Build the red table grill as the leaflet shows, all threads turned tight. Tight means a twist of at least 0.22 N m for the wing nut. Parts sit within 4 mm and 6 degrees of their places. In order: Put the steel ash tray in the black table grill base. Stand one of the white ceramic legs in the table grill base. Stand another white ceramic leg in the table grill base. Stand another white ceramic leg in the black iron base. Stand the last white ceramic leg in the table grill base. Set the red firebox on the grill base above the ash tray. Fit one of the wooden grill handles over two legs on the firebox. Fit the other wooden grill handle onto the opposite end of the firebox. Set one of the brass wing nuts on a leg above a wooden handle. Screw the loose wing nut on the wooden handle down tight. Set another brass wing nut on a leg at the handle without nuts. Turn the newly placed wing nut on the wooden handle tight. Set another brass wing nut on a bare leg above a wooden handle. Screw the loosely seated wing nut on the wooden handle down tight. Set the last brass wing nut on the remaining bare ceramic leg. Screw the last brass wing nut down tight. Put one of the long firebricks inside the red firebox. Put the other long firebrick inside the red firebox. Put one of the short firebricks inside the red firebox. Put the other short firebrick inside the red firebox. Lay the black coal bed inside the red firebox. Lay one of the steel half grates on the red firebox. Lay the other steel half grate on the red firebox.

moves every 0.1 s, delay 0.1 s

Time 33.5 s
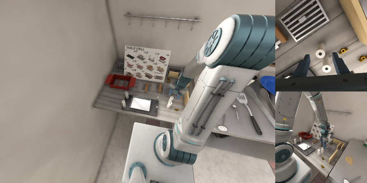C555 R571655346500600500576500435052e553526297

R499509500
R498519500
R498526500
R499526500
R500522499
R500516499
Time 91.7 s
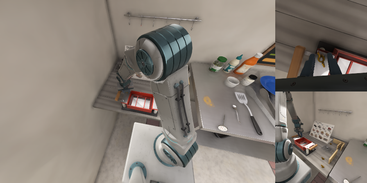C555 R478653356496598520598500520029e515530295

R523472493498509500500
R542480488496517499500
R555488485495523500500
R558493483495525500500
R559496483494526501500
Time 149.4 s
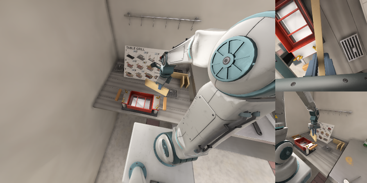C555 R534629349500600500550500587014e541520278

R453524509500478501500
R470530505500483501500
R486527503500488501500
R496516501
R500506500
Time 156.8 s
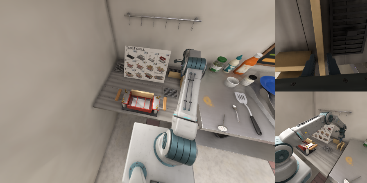C555 R611668418513599497524500597026e572580344

hold
hold
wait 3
R500487500
R500472500
R501454498
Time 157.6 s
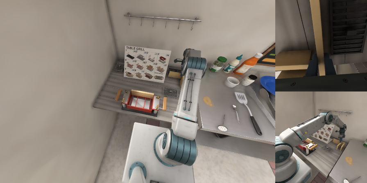C555 R611664418513599496524500597014e571578343

R501445494
R497444485
R489449475500500500500
R478461465
R469472460
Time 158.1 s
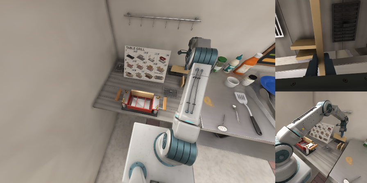C555 R607639409514599497524500597014e567557333

R462484458e472453467
R458489458
R457493459
R457494459499499500500
R456495460
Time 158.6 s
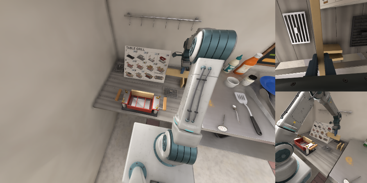C555 R588634389514599497523500597014e554537316

R455496461
R455497461
R455497461
R454497462500499501500
R454497462
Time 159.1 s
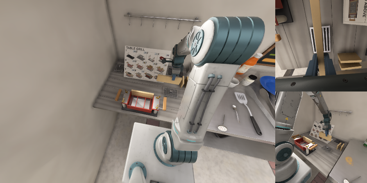C555 R565633369514599497522500597014e546526298

R454497463
R454496463
R453496463
R453497463
R453498463
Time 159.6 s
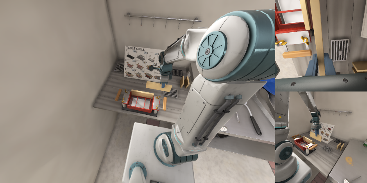C555 R542632350514599497522499598014e541521282

R453499464
R454500463499499501500
R455504462
R459511462
R464519463
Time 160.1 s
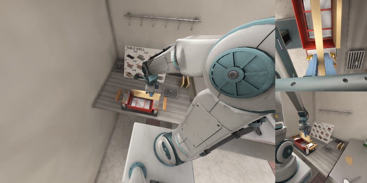C555 R520634332514599497521500598014e539519272

R473520470
R482516479
R491509490
R497503497500500500500
hold
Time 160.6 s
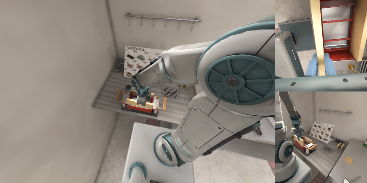C555 R512641322514599497521500598014e537519273

hold
hold
R500501502501499505500
R501504504502499508500
R502506503502499507500
R501507501
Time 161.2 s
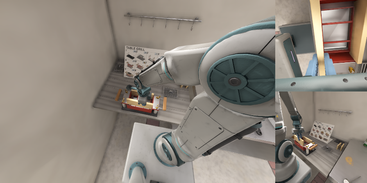C555 R512643323507600499520500598014e538519272

R501506500
R503504499
R502503500499500497500
R499505500498500494500
R498509499497500494500
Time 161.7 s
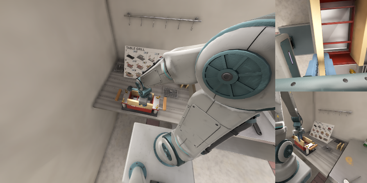C555 R513645323510599498520500598014e536520276

R498513497497500498500
R499513497
R499512498
R499512499
R500512499500499500500
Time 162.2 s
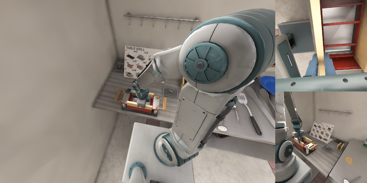C555 R512652323512599496520502598014e533522283

R500510499501499500500
R500507499502500500500
R500504499
hold
hold
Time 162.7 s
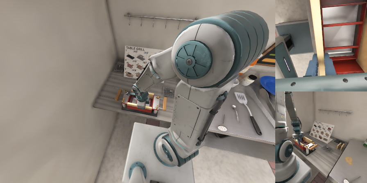C555 R512655322513599498520500598014e531522285

R500499500
hold
hold
hold
R500500500500500500512
hold
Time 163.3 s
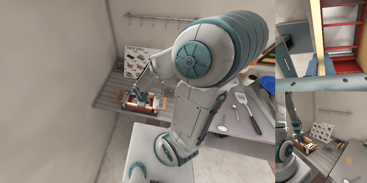C555 R512655322513599498520500598024e531522285

R500501500
hold
hold
hold
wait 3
R500486500
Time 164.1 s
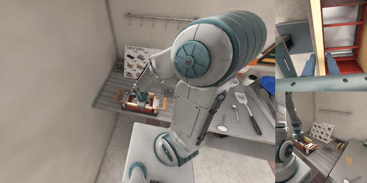C555 R512656322513599498520500598026e531523285

R503473502500502500504
R515465511500508501500
R529470521500514501500
R541481531500519501500
R546492535500521501500
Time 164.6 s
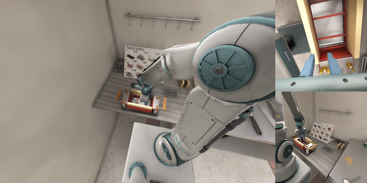C555 R521642330511599496536500593030e538520277

R548501537501522501500
R548506538501522501500
R548508537502523501500
R548509537502524501500
R548509536502525501500
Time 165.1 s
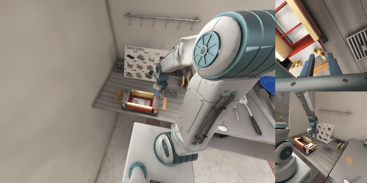C555 R545645348506600494569500572030e542523290

R548509536502525501500
R548510537502525501500
R548510537502525501500
R548509537502525501500
R548509537502525501500
